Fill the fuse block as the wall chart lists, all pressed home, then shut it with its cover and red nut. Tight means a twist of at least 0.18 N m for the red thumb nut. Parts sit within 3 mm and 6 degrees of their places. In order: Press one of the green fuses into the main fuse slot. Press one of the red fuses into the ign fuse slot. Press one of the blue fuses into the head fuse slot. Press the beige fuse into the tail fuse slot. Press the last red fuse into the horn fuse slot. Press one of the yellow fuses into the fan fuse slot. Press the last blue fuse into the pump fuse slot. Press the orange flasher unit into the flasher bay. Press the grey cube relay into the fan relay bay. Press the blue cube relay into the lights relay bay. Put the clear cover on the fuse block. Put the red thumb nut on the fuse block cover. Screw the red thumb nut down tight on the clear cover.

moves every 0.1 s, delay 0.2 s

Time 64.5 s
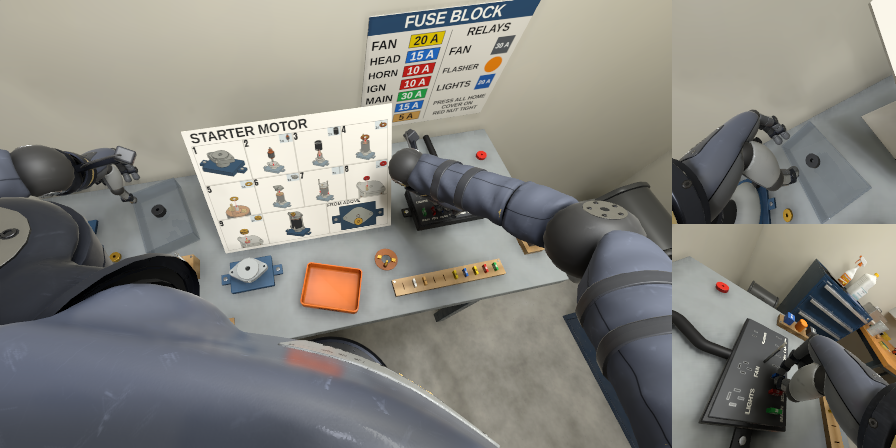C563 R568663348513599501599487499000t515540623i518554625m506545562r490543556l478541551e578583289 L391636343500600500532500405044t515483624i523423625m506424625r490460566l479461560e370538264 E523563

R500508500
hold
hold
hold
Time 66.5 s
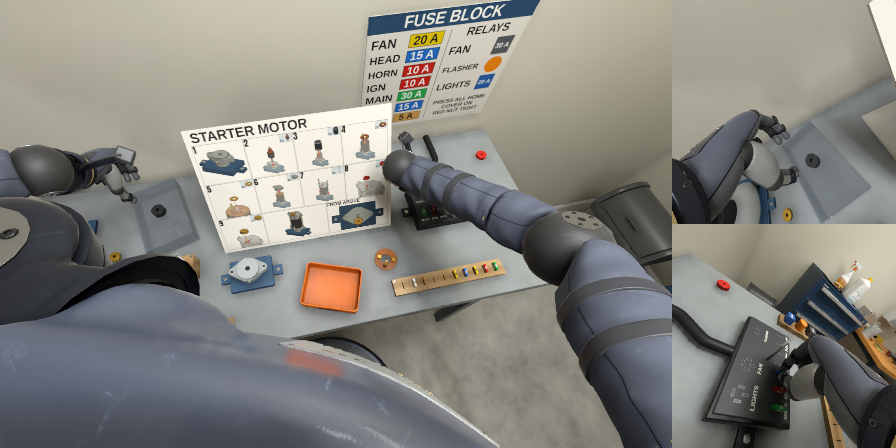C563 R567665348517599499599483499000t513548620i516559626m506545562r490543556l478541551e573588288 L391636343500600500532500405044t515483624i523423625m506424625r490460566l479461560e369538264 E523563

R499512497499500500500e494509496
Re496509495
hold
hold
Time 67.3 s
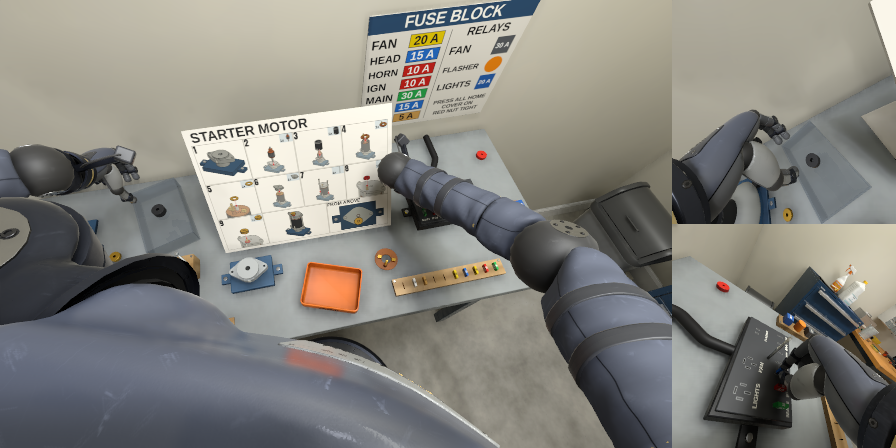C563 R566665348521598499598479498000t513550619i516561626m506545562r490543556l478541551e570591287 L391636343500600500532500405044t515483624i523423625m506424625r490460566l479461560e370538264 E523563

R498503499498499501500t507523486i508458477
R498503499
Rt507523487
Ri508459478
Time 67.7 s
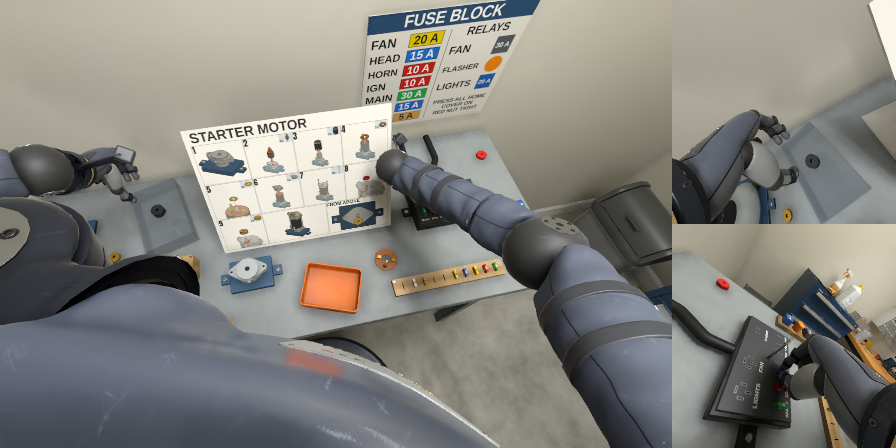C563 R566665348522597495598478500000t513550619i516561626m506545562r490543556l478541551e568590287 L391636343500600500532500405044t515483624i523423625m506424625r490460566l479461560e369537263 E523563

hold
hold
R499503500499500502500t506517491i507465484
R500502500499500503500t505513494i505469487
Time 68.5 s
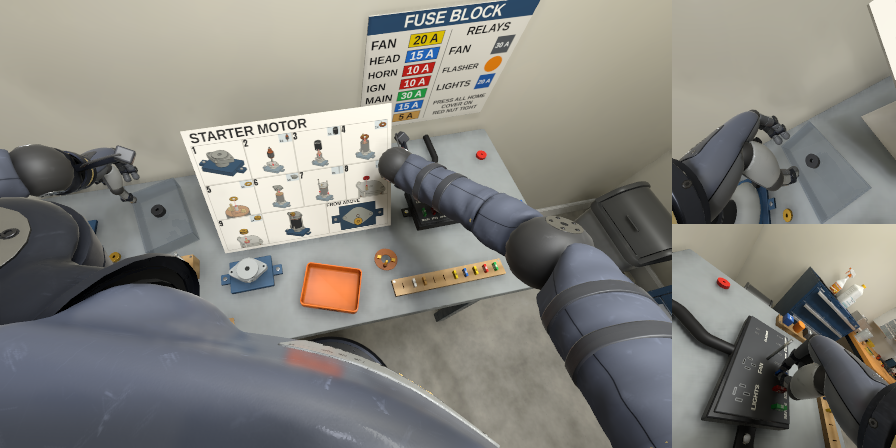C563 R566664348520598494598480500000t513547621i516559626m506545562r490543556l478541551e569590288 L391636343500600500532500405044t515483624i523423625m506424625r490460566l479461560e369537264 E523563

Ri503484494
Rt504508497
Rt504507498i502485495
Ri502486495
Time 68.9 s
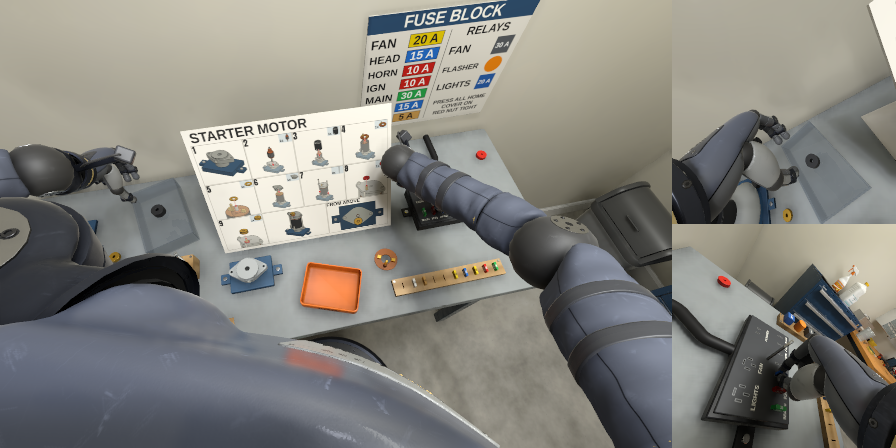C563 R567664348517598493598482500000t512545622i516559626m506545562r490543556l478541551e570589288 L391636343500600500532500405044t515483624i523423625m506424625r490460566l479461560e369537264 E523563

Rt504506498i502488496
R500502500t504504499i502489497
R501501500t503503499i501491497
Rt503502500i501492498m500500501
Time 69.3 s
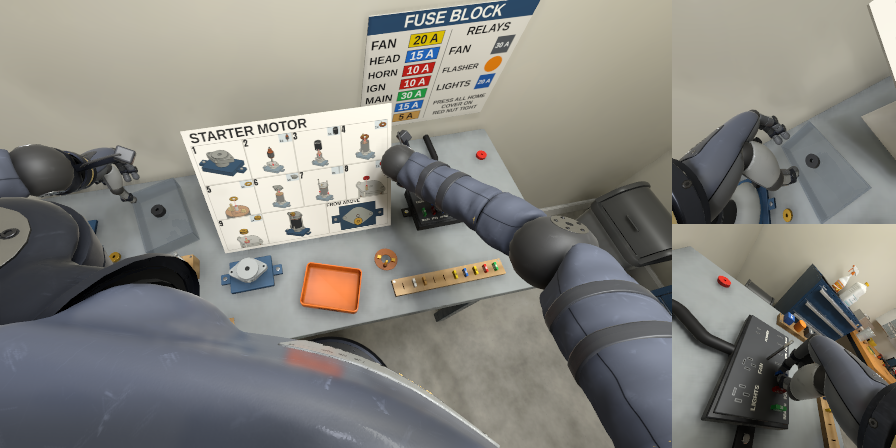C563 R567664348517598493598483500000t513545622i516559626m506545562r490543556l478541551e570589288 L391636343500600500532500405044t515483624i523423625m506424625r490460566l479461560e369537264 E523563

Rt503502500i501493498m500500502r500499501l500500501
R501501500t503501499i501494498r500499502
Rt502501499m500500502l501500502
Rm500500502r500499502l501499502
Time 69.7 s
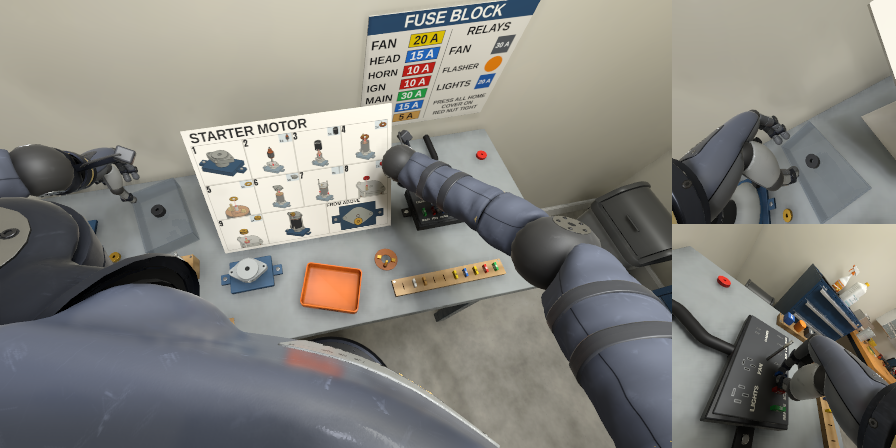C563 R567664348517598493598483500000t513543623i516558626m506545563r490543556l478541551e571589287 L391636343500600500532500405044t515483624i523423625m506424625r490460566l479461560e369537263 E523563

Rt502502500m500499502
Rt501502500i500497499
Rt500501500i500499500m500500499r500500499l500501500
Rt500499500i500501500r500501499l500501499
Rt500497500i500502500
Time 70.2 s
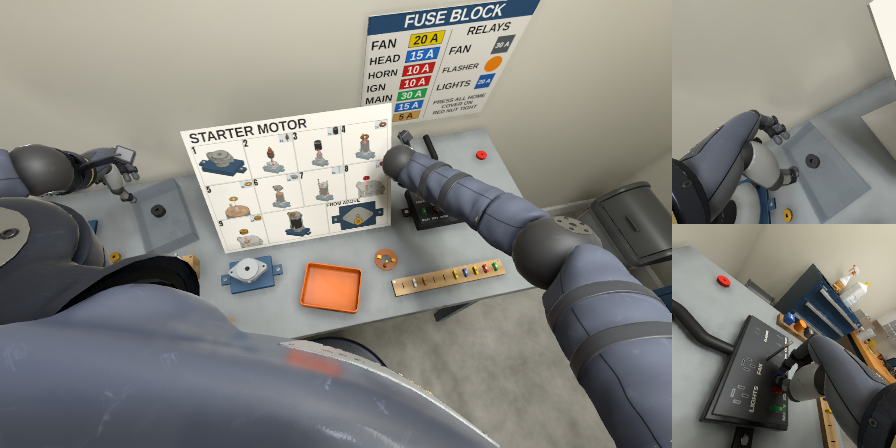C563 R567664348517598493599483500000t514541623i516557626m506544566r490542559l479540553e571589287 L391636343500600500532500405044t515483624i523423625m506424625r490460566l479461560e369537263 E523563

hold
hold
hold
hold
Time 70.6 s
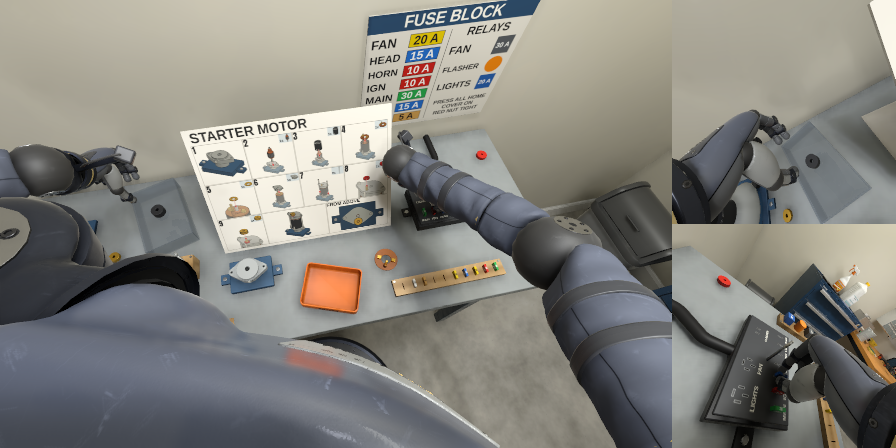C563 R567664348517598493599483500000t513541623i516559626m506544565r490542558l478541552e571589287 L391636343500600500532500405044t515483624i523423625m506424625r490460566l479461560e369537263 E523563

R500500500500499500500
R501499499502497501500t501497501
R502497499504494502500
R503496498505494502500
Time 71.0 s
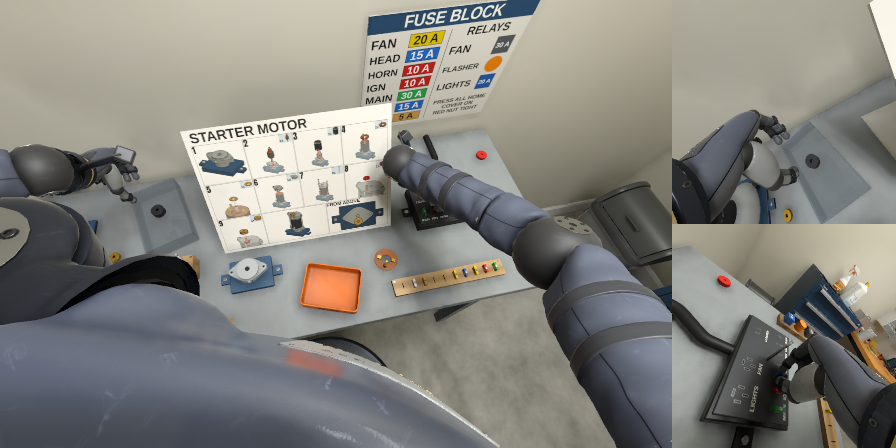C563 R567664348517598493599483500000t513540622i516560626m506544565r490542558l478541552e571589287 L391636343500600500532500405044t515483624i523423625m506424625r490460566l479461560e369537263 E523563

R503497498504495502500t500499500
Rt501499501m500499504r500500502l501498503
R500499500
Rm500500502l500499502
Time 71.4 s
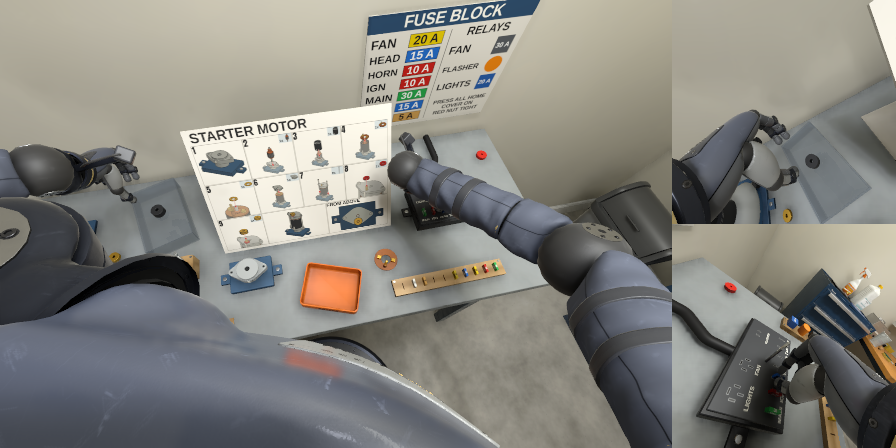C563 R568663348514599501599486508000t514537623i516560626m506544565r490542558l478541552e579589285 L391636343500600500532500405044t515483624i523423625m506424625r490460566l479461560e369537263 E523563

Rm500500502r500499502l500500501
Rt500499500m500500502r500498503l500500502
Rt500498500m500500502r500498503l500500503
Rt500504500i500494500m500500505r500499505l500500504
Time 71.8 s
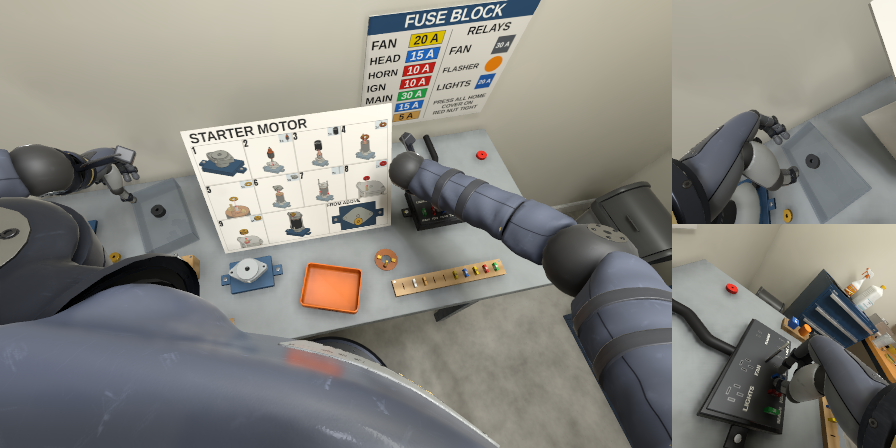C563 R568663347514599501599486508000t515537624i516560626m506544568r490542560l479540555e580589284 L391636343500600500532500405044t515483624i523423625m506424625r490460566l479461560e369537263 E523563

hold
Ri500493499
Rt501506498i502492497
Rt503520492i504479491m500500497r500500497l501500498
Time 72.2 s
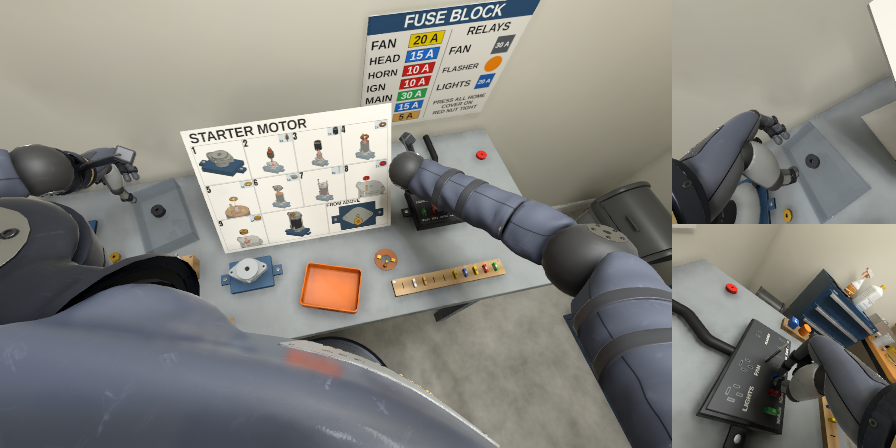C563 R568663348514599501599486508000t515538625i516556626m506543574r490540566l478539559e580589284 L391636343500600500532500405044t515483624i523423625m506424625r490460566l479461560e369537263 E523563

Rt505532483i507468482
Rt505535480i507465478m500500497r500500497l501500497
Rm500500497r500500497
R500500500m500500497r500500497l500500498
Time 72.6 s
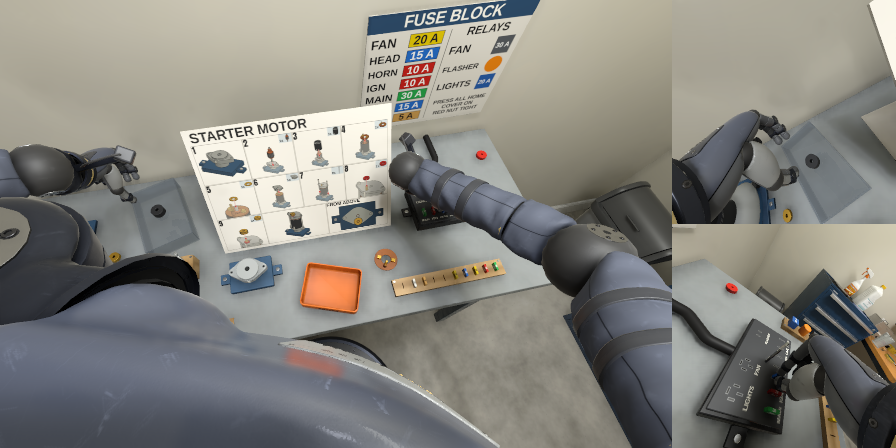C563 R568663347514599501599486508000t515540624i516554625m506543572r490540564l479539558e580589284 L391636343500600500532500405044t515483624i523423625m506424625r490460566l479461560e369537263 E523563

R500502500500500499500m500500497r500500497l500500498
R499504500499500498500i507465479m500500497r500500497l500500498
R499506500499500497500
R499507501499499498500t506533482m500500497r500501497l500501498
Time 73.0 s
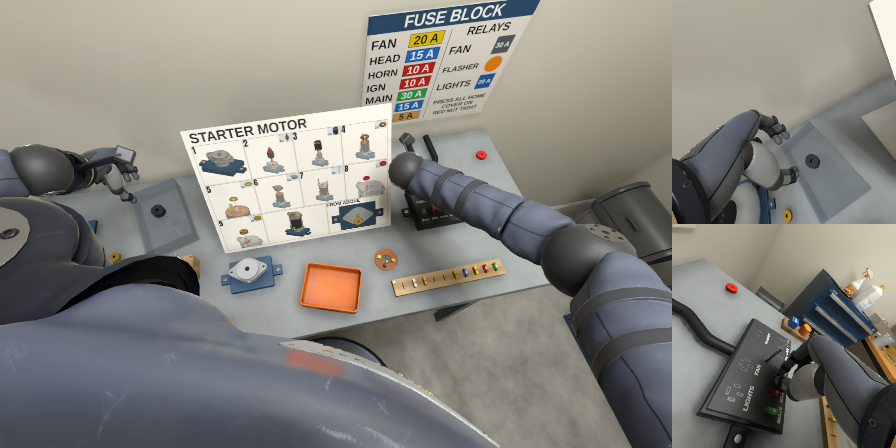C563 R568663348514599501599486508000t514541623i517554625m506543569r491540561l479540556e579589285 L391636343500600500532500405044t515483624i523423625m506424625r490460566l479461560e369537263 E523563

R500507500499499499500
R500507500499500500500
Ri508464478m500501498r499501499l500501498
hold
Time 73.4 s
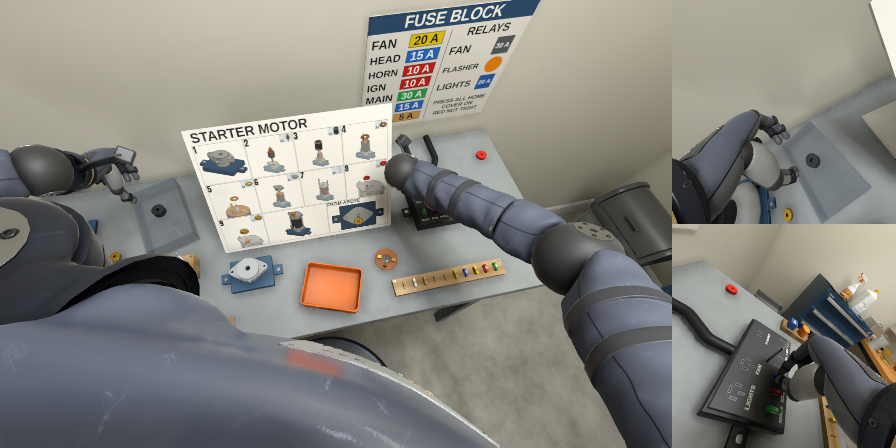C563 R568663348518598500598482508000t514542623i516554626m506544565r491541557l479540553e577590286 L391636343500600500532500405044t515483624i523423625m506424625r490460566l479461560e370538264 E523563

hold
R500508500499499499500r500502499
R499510501498499498500
R499511501498500498500
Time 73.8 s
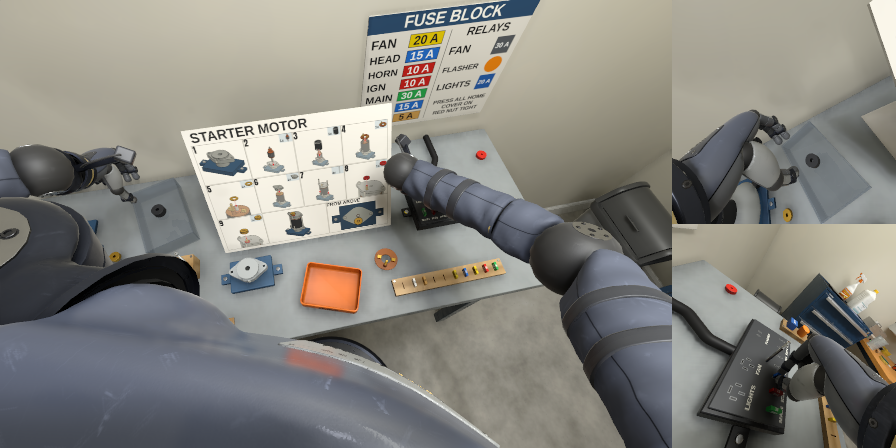C563 R568663348518598500598482508000t514542623i516554626m506545563r490541557l478541551e577590286 L391636343500600500532500405044t515483624i523423625m506424625r490460566l479461560e370538264 E523563

R499511500498500498500e489509497
R500510499
hold
hold
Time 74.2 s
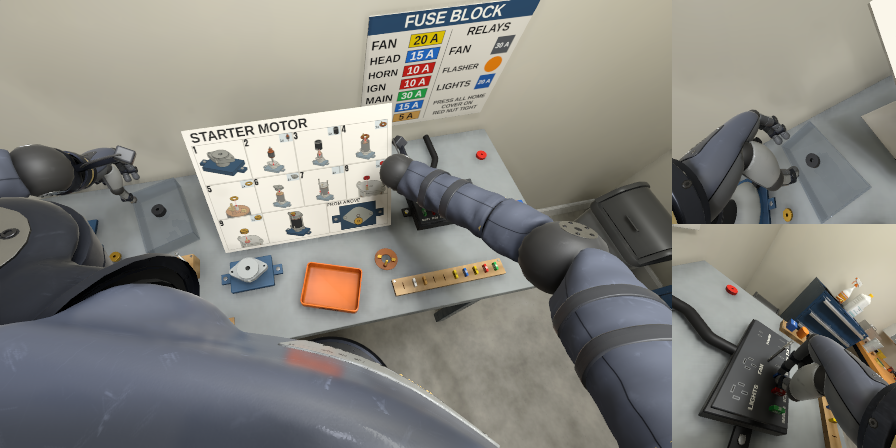C563 R567664349522597498597478508000t514542623i516555626m506545563r490543556l478541551e573591286 L391636343500600500532500405044t515483624i523423625m506424625r490460566l479461560e370538264 E523563

R501506499500500503500t503517493i504480492
R501504500501500506500t499500500i500499500
R502502500502500506500t500499500i500501500
R502500499502500505500t500497500i500502499
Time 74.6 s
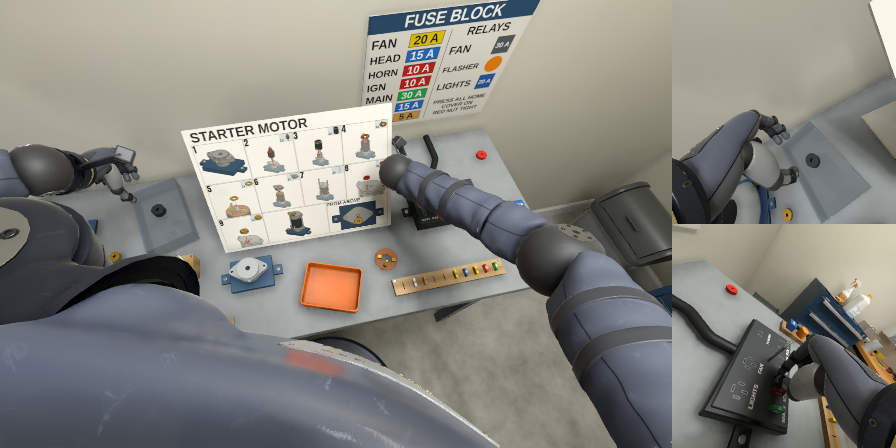C563 R567664349521598498597479508000t514542623i516555626m506545563r490543556l478541551e574591286 L391635343500600500532500405044t515483624i523423625m506424625r490460566l479461560e370537264 E523563

R502499499t501496500i500502499
R501498500501500502500
R500493499
R501488495m500499503r500499502l500499502
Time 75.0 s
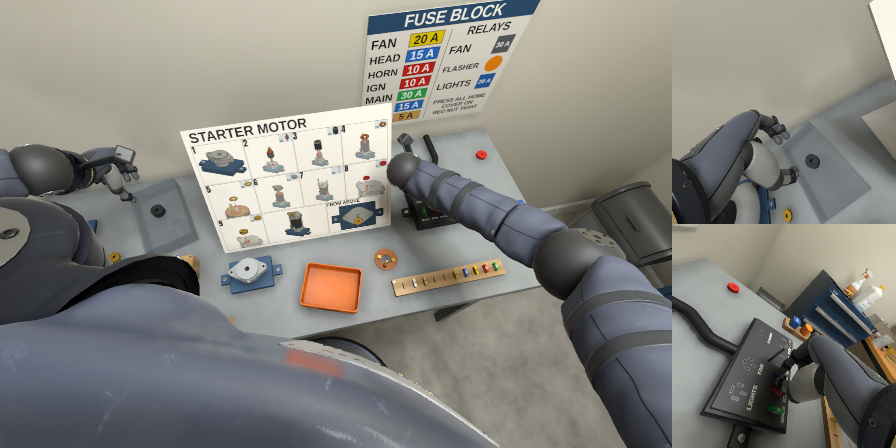C563 R567664348515599501599485508000t513539623i516558625m506545563r490543556l478541551e578591284 L391635343500600500532500405044t515483624i523423625m506424625r490460566l479461560e369537263 E523563

R504488480t501498501m500497504r500498506l500498505
R505492463m500499507r500499504l500499504
R498498455m500500505r500497504e527506481
R489502455499500501500m500500504r500498504l501500502
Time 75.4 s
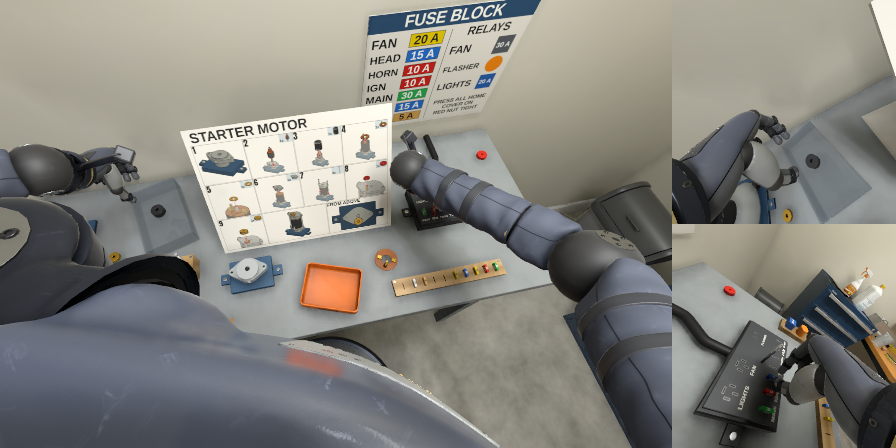C563 R568660344514599501599486508000t514537623i516559626m507543566r490542559l478540553e584591282 L391636343500600500532500405044t515483624i523423625m506424625r490460566l479461560e370537263 E523563

R482504456499500502500m500500502
R479505457499500502500m500500502l500500502
R478506458499500502500m500500502r500501501l500500502e503506492
R478507459m500501502r500501501e502495503
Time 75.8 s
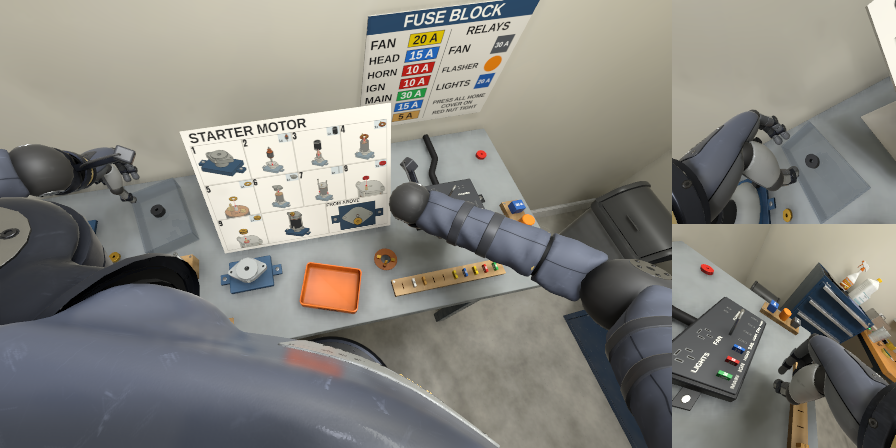C563 R564660325512599502599488508001t515535624i516559626m507542571r490539564l479540557e593595274 L391635343500600500532500405044t515483624i523423625m506424625r490460566l479461560e369537263 E523563

R481508463499500501500r500501501e499495505
R484511468499500502500r500500501l500500501e497500502
R490513481e496503500
R496514494l500499501e495504500
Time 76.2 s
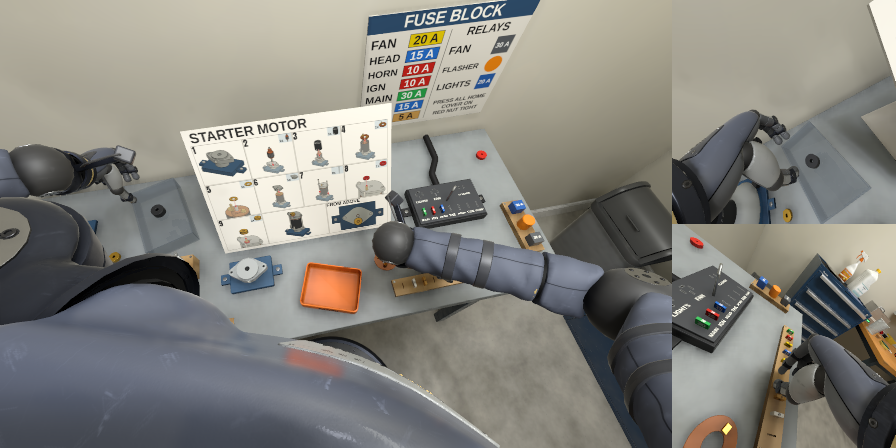C563 R555663307510599501599490508001t515535624i516559626m507543574r490540565l479540558e594596272 L391636343500600500532500405044t515483624i523423625m506424625r490460566l479461560e369537263 E523563

R499510499
R500505500t500499500
hold
hold
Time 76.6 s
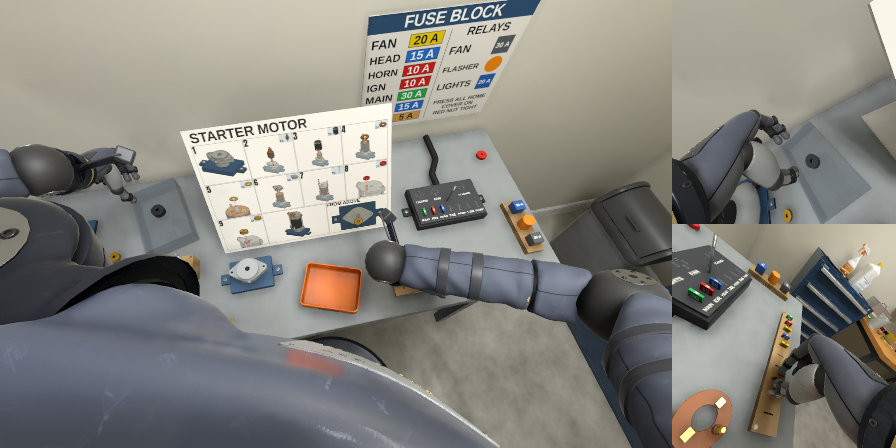C563 R552668302509600501599491508001t515535624i516559626m507543574r490540566l478539560e592597272 L391636343500600500532500405044t515483624i523423625m506424625r490460566l479461560e369537263 E523563

hold
hold
Ri500499500
Rt500504500i500495500
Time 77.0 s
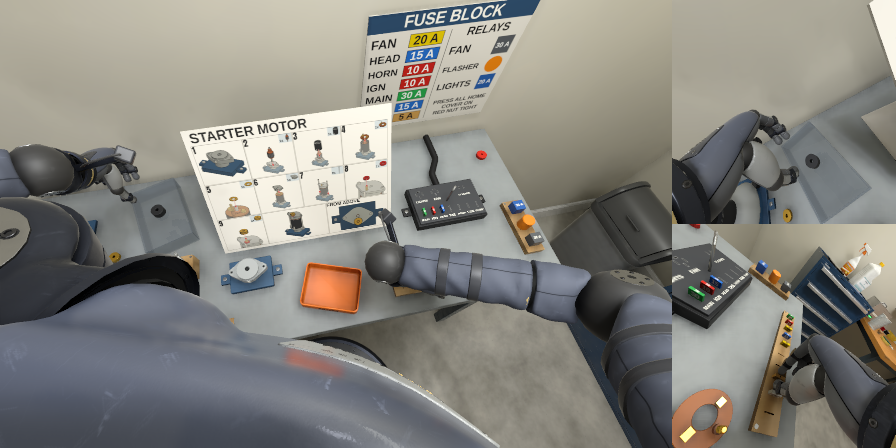C563 R552668302509600501599491508002t514534624i516559626m507543574r490540566l478539560e592597272 L391636343500600500532500405044t515483624i523423625m506424625r490460566l479461560e369537263 E523563

hold
Rt501504500i501494500
Rt501504500i501495499
Rt501505498i501493497
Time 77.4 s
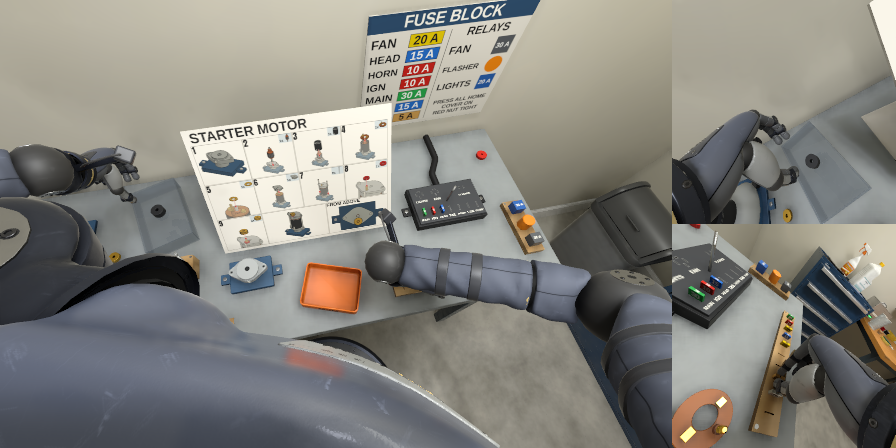C563 R552668302509600501599491508000t515536624i516557626m507543574r490540566l478539560e592597272 L391636343500600500532500405044t515483624i523423625m506424625r490460566l479461560e369537263 E523563

Rt502515494i503485493m500500497r500500498l501501498
R501497500t503524489i505477488r500500497
R501493500t503524489i504477488m500500497r500500497l501501497
R505487507t503523490m500500497r500500497
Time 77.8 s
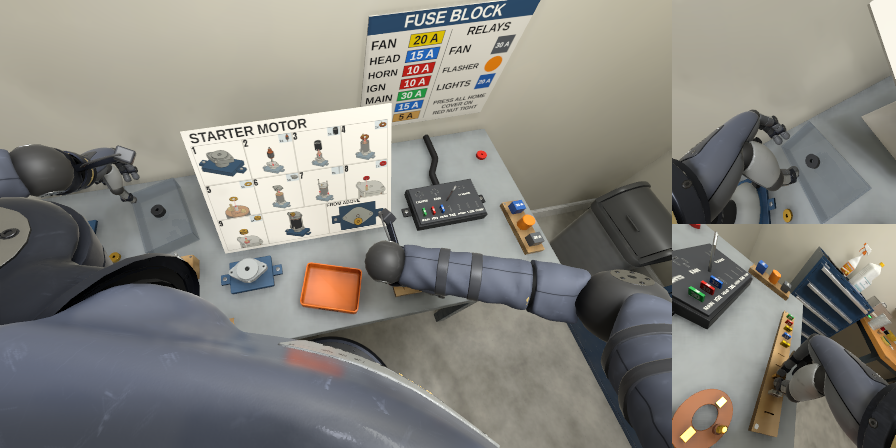C563 R552668302509600501599491508000t515538624i517553625m507544573r490540565l479539559e592597272 L391636343500600500532500405044t515483624i523423625m506424625r490460566l479461560e369537263 E523563

R512483518m500500497r500500497l500500498
R520484530m500500497r500500497l500500498
R526489539m500500497r500500497l500500498e509480510
R530492544e507480511
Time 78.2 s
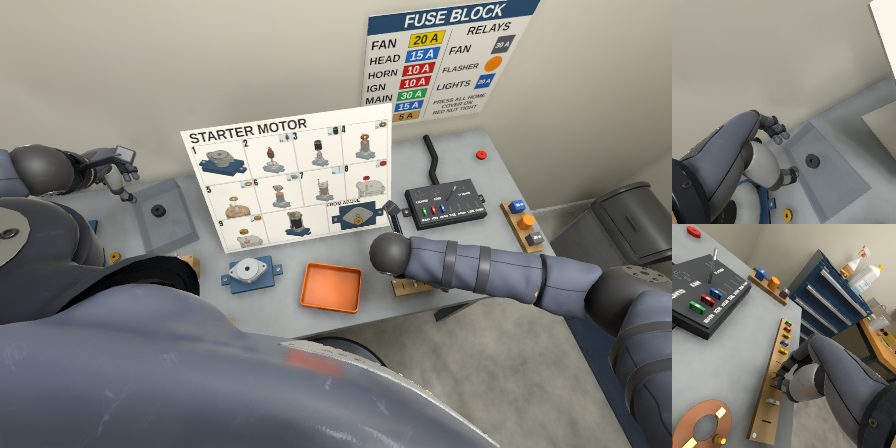C563 R555663306509600501599491508000t515539624i517553625m507544569r490540561l479540556e595594273 L391636343500600500532500405044t515483624i523423625m506424625r490460566l479461560e369537263 E523563

R531493545m500500497r500501498l500501498e505482509
R529494545e501485509
R526494545e496487511
R517497542m500501498r499501498l500501498e488491513
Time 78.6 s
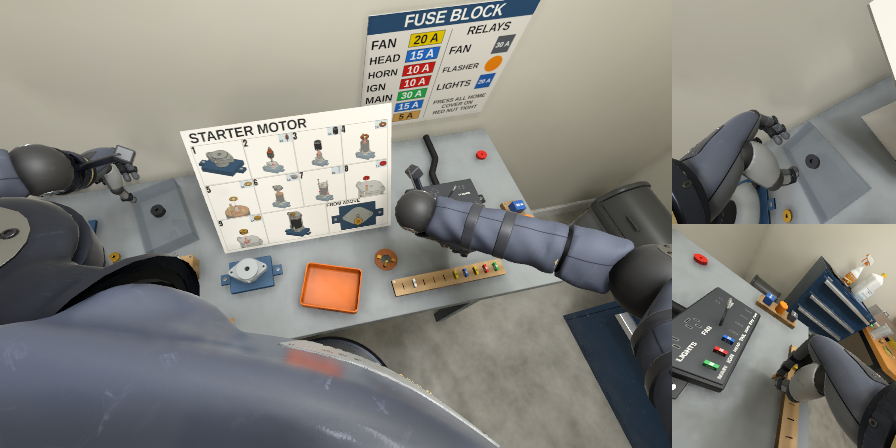C563 R567659324509600500599491508000t515539624i517553625m507544565r491540559l479540554e598586277 L391636343500600500532500405044t515483624i523423625m506424625r490460566l479461560e369537263 E523563

R506500539e479496515
R498505531e477501513
R496510520t504523490i504477489r500502499e479504509
R497510510
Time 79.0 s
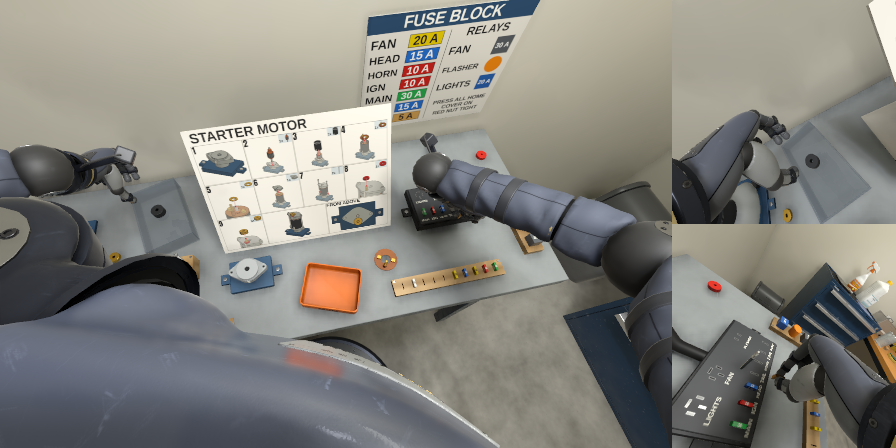C563 R575658341508600500599492508000t515539624i517553625m507544563r490541557l478542552e592582283 L391636343500600500532500405044t515483624i523423625m506424625r490460566l479461560e369538263 E523563

R499506503
hold
hold
hold
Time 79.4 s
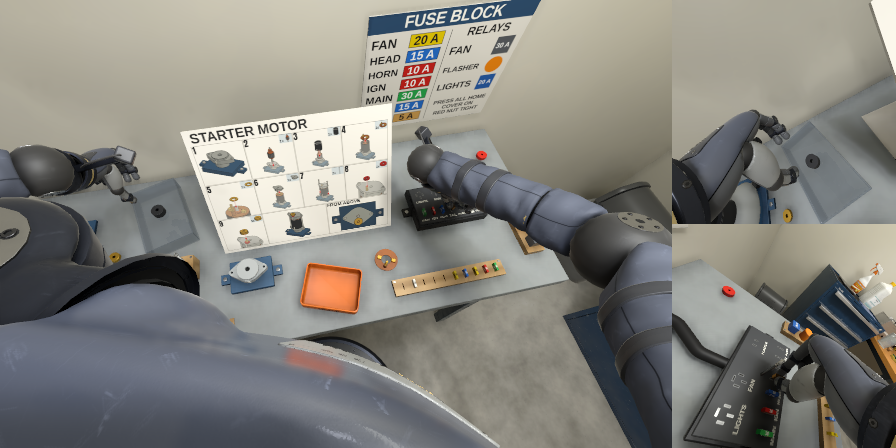C563 R574661349509600500599491508000t515539624i517553625m507545562r490543556l478542551e586584285 L391636343500600500532500405044t515483624i523423625m506424625r490460566l479461560e369538263 E523563

hold
R500501500500502499500
R501502500501503499500
R501503499
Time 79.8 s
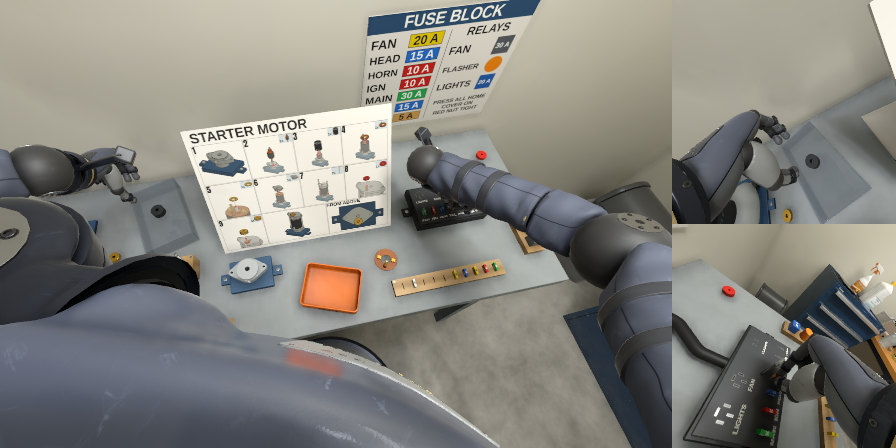C563 R574662349509600500599491508000t515539624i517553625m507545562r490543556l478542551e586584285 L391636343500600500532500405044t515483624i523423625m506424625r490460566l479461560e369538263 E523563

R501504499500501500500
R500505499
R500506499
R500507500
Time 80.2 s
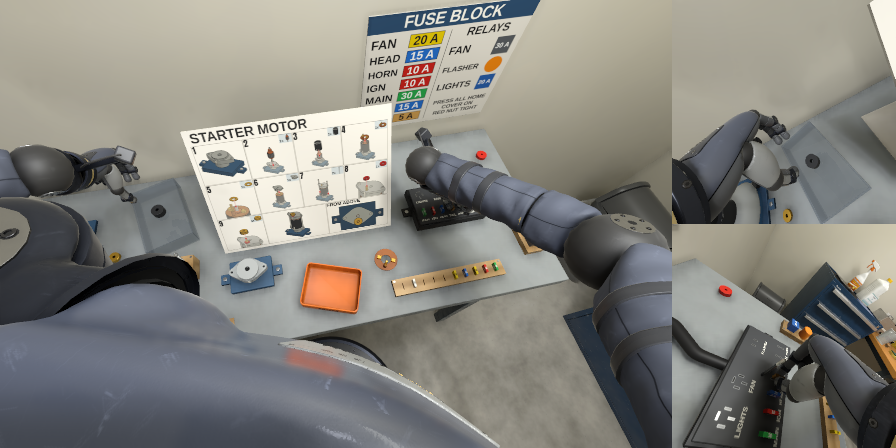C563 R574663349510600501599490505000t515539624i517553625m507545562r490543556l478542551e585585286 L391636343500600500532500405044t515483624i523423625m506424625r490460566l479461560e369538264 E523563

R499508500
hold
R500508499
hold
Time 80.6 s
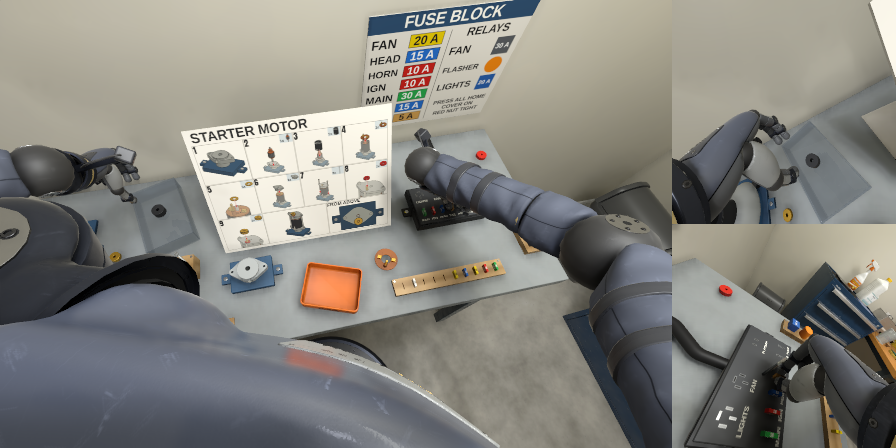C563 R574663350510599501599490505000t514540623i516553625m507545562r490543556l478542551e584585286 L391636343500600500532500405044t515483624i523423625m506424625r490460566l479461560e370538264 E523563

hold
hold
R500508499499500499500t506530484i507469481
R499509499500500498500t506532483i507467480
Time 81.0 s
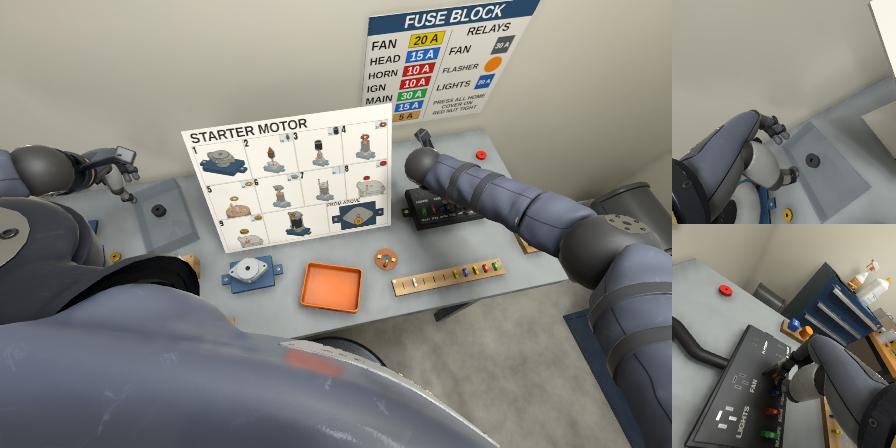C563 R574663350510599501599490505000t514540623i516553625m507545562r490543556l478542551e584585286 L391636343500600500532500405044t515483624i523423625m506424625r490460566l479461560e370538264 E523563

R499510498500500498500t507532482
R499511498500500497500t507532483
R499512498500500497500
Rt505531483i507465478
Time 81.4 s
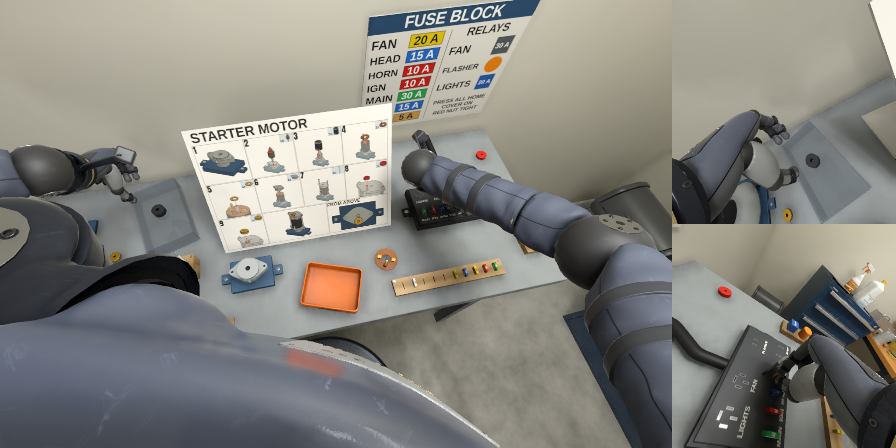C563 R574664350514599502599486505000t514541623i517554625m507545562r490543556l478542551e583586286 L391636343500600500532500405044t515483624i523423625m506424625r490460566l479461560e370538264 E523563

R500511499
R500511499499499500500
hold
hold
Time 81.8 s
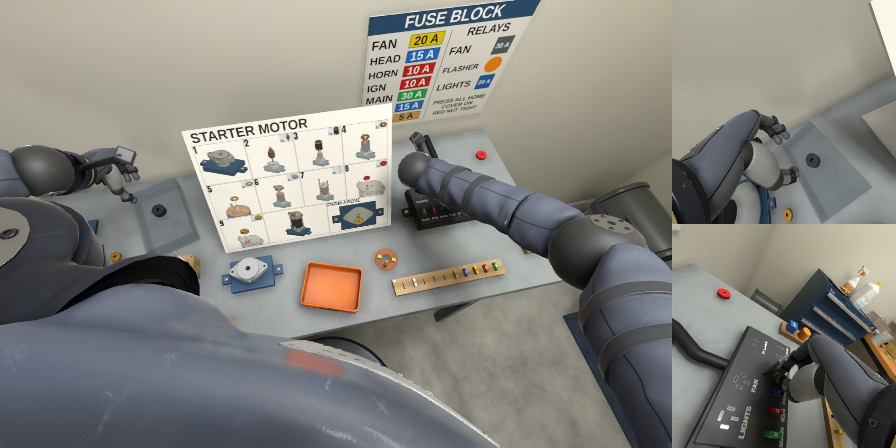C563 R574664350516599503599484504000t514542622i517554625m507545562r490543556l478542551e581586287 L391636343500600500532500405044t515483624i523423625m506424625r490460566l479461560e370538264 E523563

R499511498499500499500
R498510498499500497500
R498511498499500497500
R498511498
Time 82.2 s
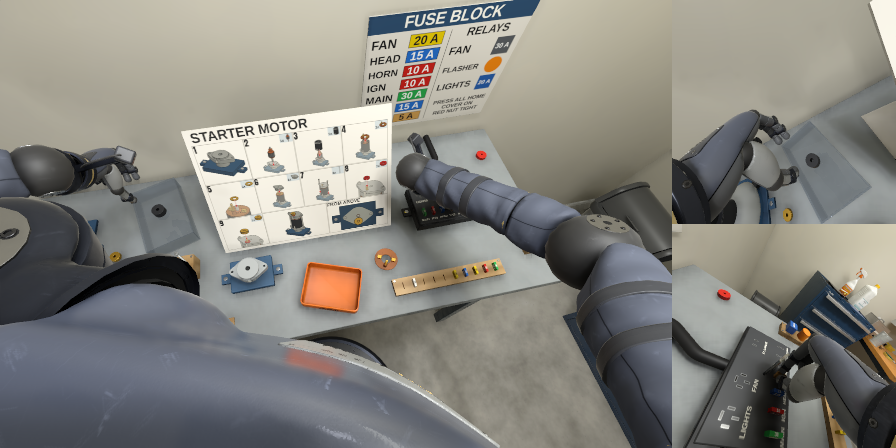C563 R574664350518598503598482505000t514543622i517555626m507545562r490543556l478542551e580587287 L391636343500600500532500405044t515483624i523423625m506424625r490460566l479461560e370538264 E523563

R498511498499500500500
hold
hold
R500510498499499501500
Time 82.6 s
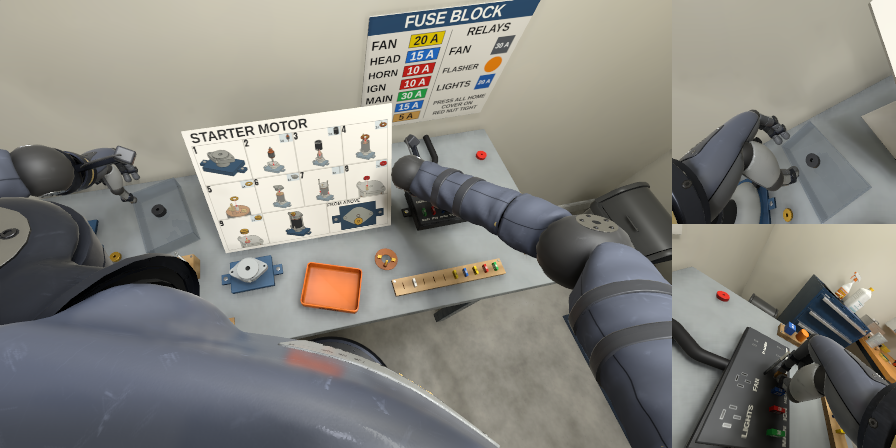C563 R574664350522598503597478504000t514544621i517556626m507545562r490543556l478542551e578587287 L391636343500600500532500405044t515483624i523423625m506424625r490460566l479461560e370538264 E523563

hold
hold
R500508498t506527485i507463478
R500505498499500502500t506526486i507464479
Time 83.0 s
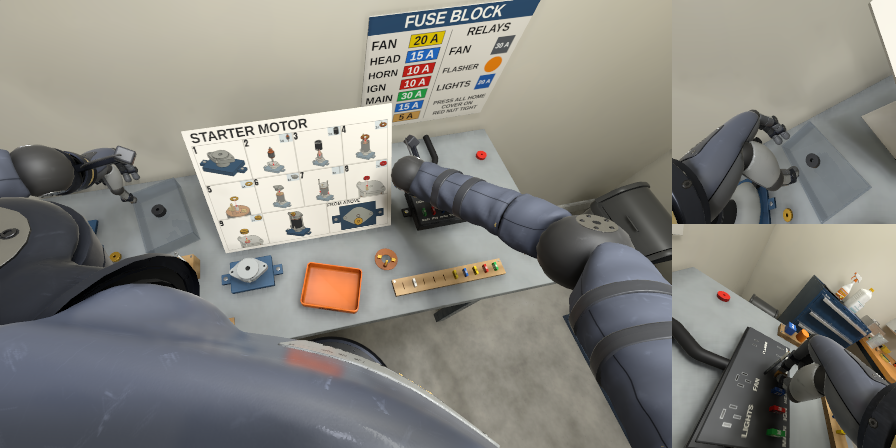C563 R574664350522597504597478504000t514544621i517556626m507545562r490543556l478542551e578587287 L391636343500600500532500405044t515483624i523423625m506424625r490460566l479461560e370538264 E523563

R500504498499500503500
R500503499t505526487i507465480
R499502499
R499503498
